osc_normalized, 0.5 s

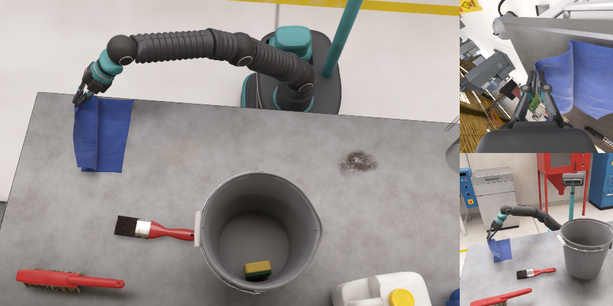R 330 -724 950, 25 -68 -69, 24 73 -64, 2. Camera 948 -295 2090, -36 1 -93, 2 100 0

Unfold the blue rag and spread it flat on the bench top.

[-0.015, -0.208, -0.211, -0.017, 0.004, -0.016, 0.70]
